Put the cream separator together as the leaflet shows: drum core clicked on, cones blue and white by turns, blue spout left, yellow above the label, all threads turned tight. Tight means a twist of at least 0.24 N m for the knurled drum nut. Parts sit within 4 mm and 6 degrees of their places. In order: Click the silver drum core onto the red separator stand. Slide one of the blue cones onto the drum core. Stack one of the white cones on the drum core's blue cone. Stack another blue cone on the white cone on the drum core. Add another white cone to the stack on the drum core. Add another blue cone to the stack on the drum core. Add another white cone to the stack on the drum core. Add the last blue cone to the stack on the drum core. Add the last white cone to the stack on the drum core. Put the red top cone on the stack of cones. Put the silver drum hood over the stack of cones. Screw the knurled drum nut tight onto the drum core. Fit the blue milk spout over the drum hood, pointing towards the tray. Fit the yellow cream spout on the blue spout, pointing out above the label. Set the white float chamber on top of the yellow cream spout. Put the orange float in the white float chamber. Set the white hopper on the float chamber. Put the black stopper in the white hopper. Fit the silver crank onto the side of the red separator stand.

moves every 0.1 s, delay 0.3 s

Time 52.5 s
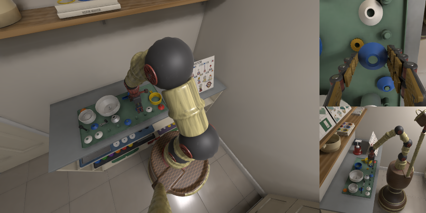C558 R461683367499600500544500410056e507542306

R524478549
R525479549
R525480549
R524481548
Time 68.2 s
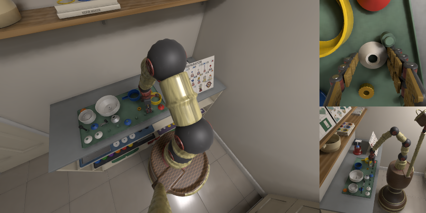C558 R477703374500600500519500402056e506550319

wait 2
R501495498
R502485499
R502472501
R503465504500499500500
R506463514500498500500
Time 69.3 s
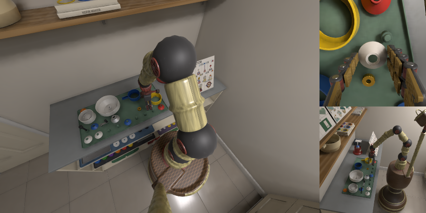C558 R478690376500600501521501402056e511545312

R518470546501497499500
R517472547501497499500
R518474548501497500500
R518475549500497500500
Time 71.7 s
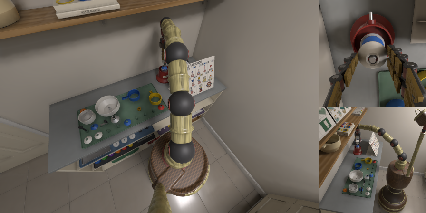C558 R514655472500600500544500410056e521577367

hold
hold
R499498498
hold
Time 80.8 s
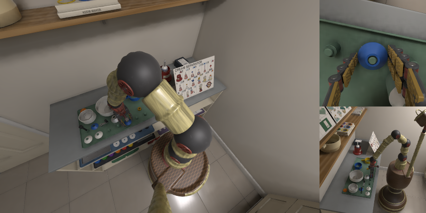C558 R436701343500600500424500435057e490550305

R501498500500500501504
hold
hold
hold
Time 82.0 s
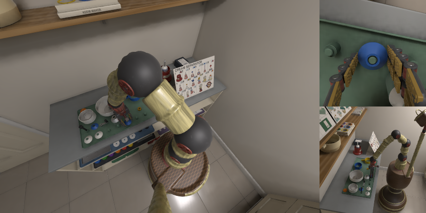C558 R436700343500600500424500435056e491549305

R520474533500487499500
R525473541500486500500
R527474545500486500500
R528476546501487499500
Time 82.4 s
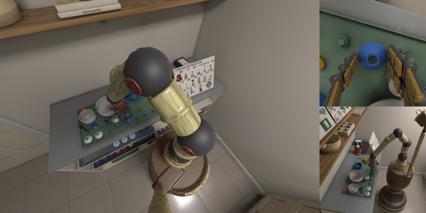C558 R439691347499600500431500428056e496546303

R528478546501488499500
R527479547501489499500
R528480547501489499500
R529480548501489499500
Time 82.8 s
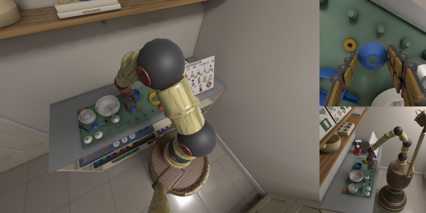C558 R449681365499600499447499415056e503543306

R529481547501489499500
R529481547501489499500
R529482547501489499500
R529482548501489500500
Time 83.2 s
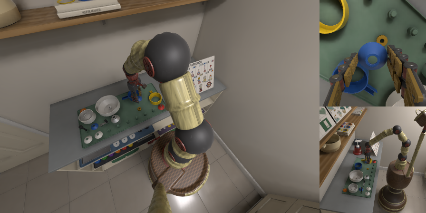C558 R460673384499600499461499408056e506543312

R529483548501489500500
R529483547501489499500
R529484547501489499500
R528484547501489499500
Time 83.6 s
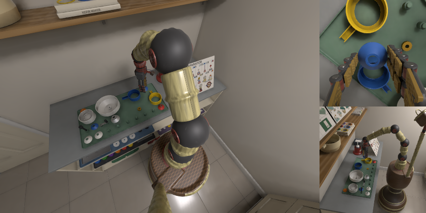C558 R472665403499600499476499403056e509545320

R528484547501489500500
R528484547501489500500
R528485546501489500500
R528486546501489499500
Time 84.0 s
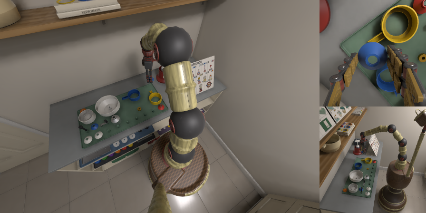C558 R484659423500600499492499400056e512548331

R528486546501488499500
R528487547501487500500
R528489547501487500500
R527492545501486500500
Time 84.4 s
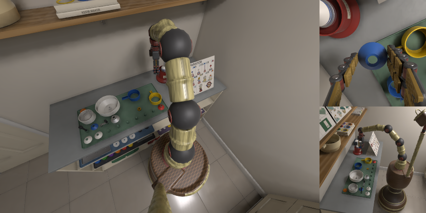C558 R496653443500600499509499400056e515555344

R525494541502486500500
R518498531502487500500
R512502519501490499500
R505507508501493499500
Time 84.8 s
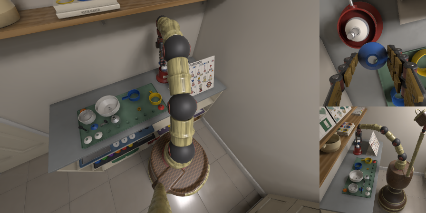C558 R508649462500600499528499404056e519567359

R501511502501496500500
R500513499501498500500
R500513499
R500509499
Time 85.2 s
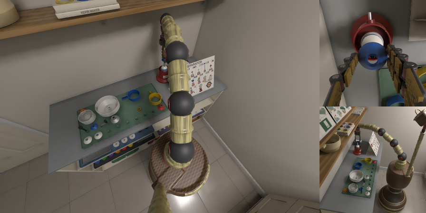C558 R514651472500600499542499409056e521576367

hold
hold
hold
hold
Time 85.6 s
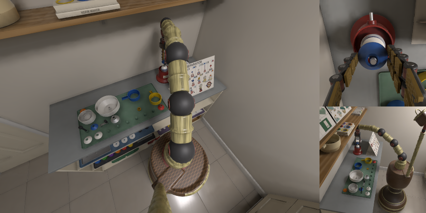C558 R514656472500600500544500410056e521577367

hold
R499498496
hold
R499497497
hold
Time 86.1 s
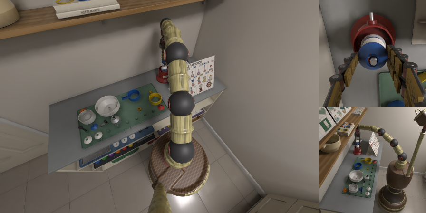C558 R514656473500600500544500410056e521577367

hold
R500501498
R500503498
R500504498
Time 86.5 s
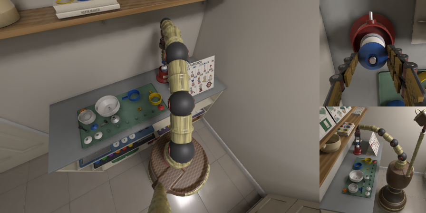C558 R513656472500600500544500410056e521577367

R500503498
hold
hold
hold
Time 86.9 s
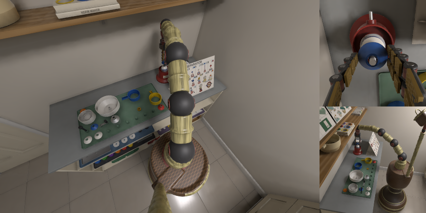C558 R513658472500600500544500410056e521577367

R499506498
R499513498
R500519498
R500518498
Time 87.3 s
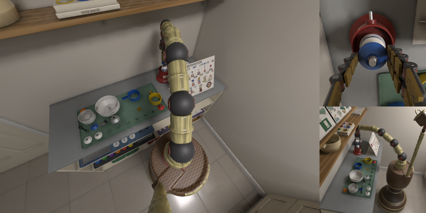C558 R513658472500600500544500410056e521577367

R500515498
R500509498500500500513
R500504498
hold
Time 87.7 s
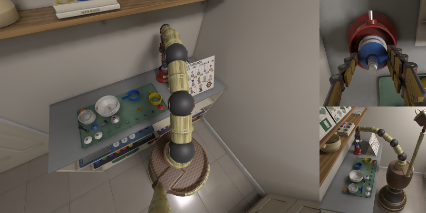C558 R513666472500600500544500410056e521579368

hold
hold
hold
hold
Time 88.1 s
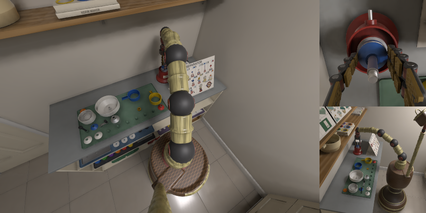C558 R513669472500600500544500410058e521580368

hold
R500489499
R500479498
R497474495
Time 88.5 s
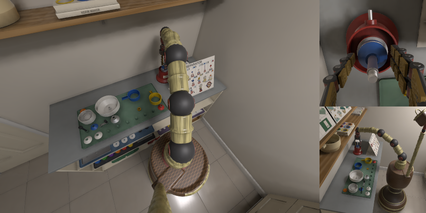C558 R513669472500600500544500410070e521580368

R493476489
R482482477
R473488465
R466493456
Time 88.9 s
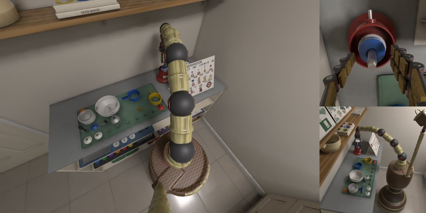C558 R513662471500600500544500410070e521578367

R464496454
R464499453
R464501454
R464501454
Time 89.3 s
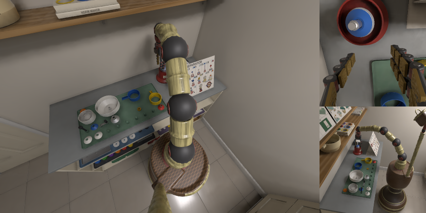C558 R501658457500600500544500410070e517566357

R464501454
R464502454
R464503454
R464504454
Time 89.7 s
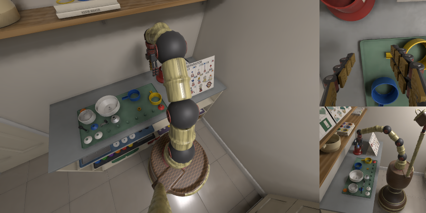C558 R486659439501600500544500410070e511556343

R464504454
R464504454
R464504454
R464505454
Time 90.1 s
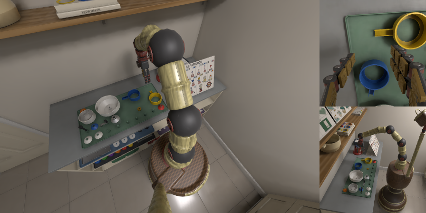C558 R471661420501600500544500410070e507550332

R464505455
R464506455
R465506455
R465507454
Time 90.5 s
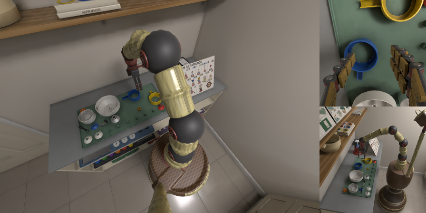C558 R455664402501600500544500410070e503547322

R465506455
R465507455
R465508456
R466508456
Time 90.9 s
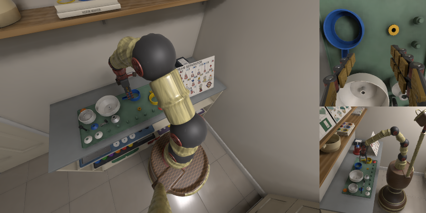C558 R440667383501600501544500410070e498545314

R466508456
R465508456
R465509456
R465510456
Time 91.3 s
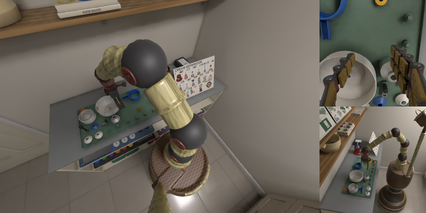C558 R425671365501600500544500410070e493545309

R465511456
R465511456500499501500
R465512457
R466514457
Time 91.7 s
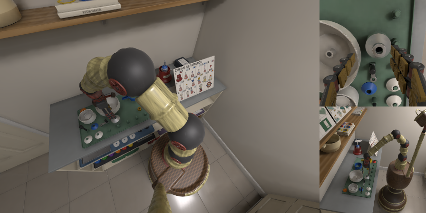C558 R410676347501600500544500410070e486547304

R466516458
R468518461
R473520466
R483520478
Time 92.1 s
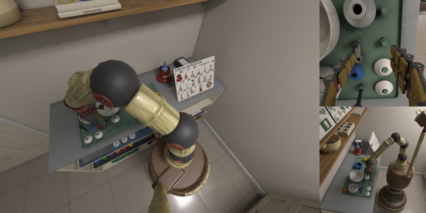C558 R395682329501600501544501410070e476551299

R492518490
R498510498
hold
hold
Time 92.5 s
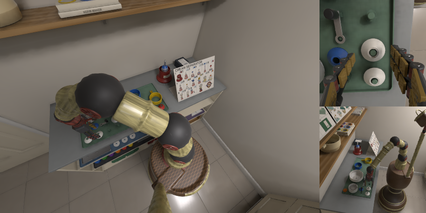C558 R386691317501600501544500410070e467557295

hold
R501499500
hold
R502499501
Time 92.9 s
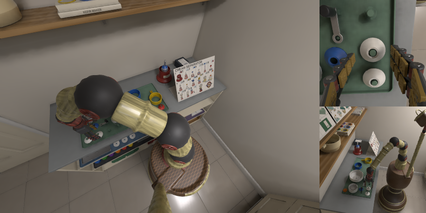C558 R385692317500600500544500410070e465558295

R502499502
hold
hold
hold
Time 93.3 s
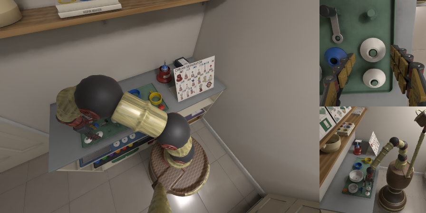C558 R385693317500600500544500410070e465558296

R502503499
R503508499499501501500
R503513499
R502514500
R501512499
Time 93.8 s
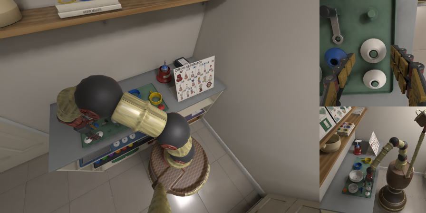C558 R385694317500600500544500410070e465558296

R501508499
R501503500
hold
hold
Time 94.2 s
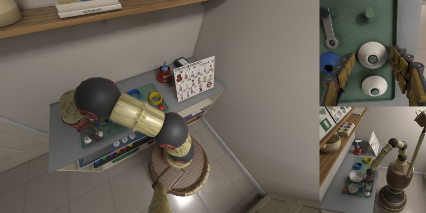C558 R386700317500600499544500410070e463561297

R501499500500500500481
hold
hold
hold
hold
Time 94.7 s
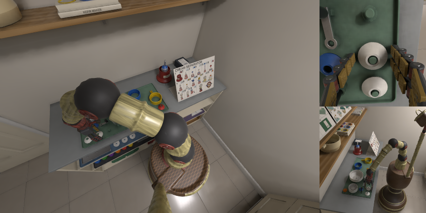C558 R385701317500600499544499410070e462562297

hold
hold
hold
R502498499500500500493
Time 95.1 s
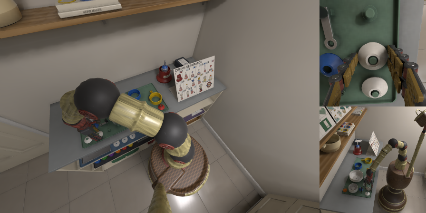C558 R385701317500600499544499410057e462562297

R502498500500500500504
hold
R501498500
hold
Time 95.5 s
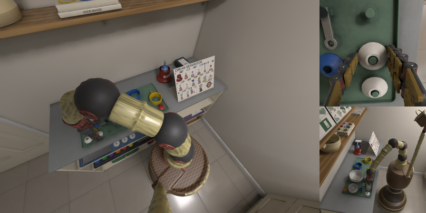C558 R385701317500600499544500410056e462562297

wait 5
R502497500
hold
hold
hold
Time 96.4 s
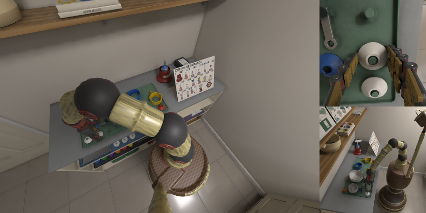C558 R386701317500600499544499410056e462562297

R501489500
R502479501
R508470508
R515468516
R524468528500500500500
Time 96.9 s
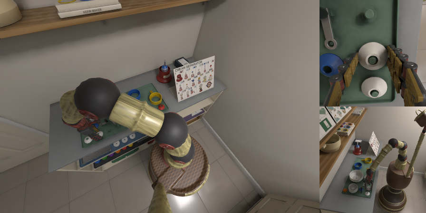C558 R386700317500600499544499410056e463561297

R530471537
R534475541
R535478542
R535479543
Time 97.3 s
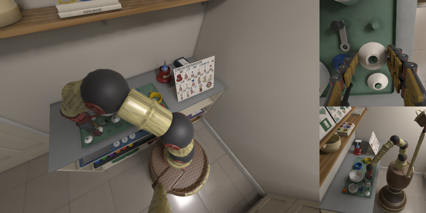C558 R391687323499600499544500410056e471554298

R536481543501499499500
R536482544
R537483544501500499500
R537483544
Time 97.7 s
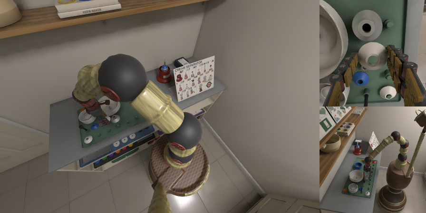C558 R405678340499600499544500410056e482548302

R537484544
R536484545
R536485545
R536486545
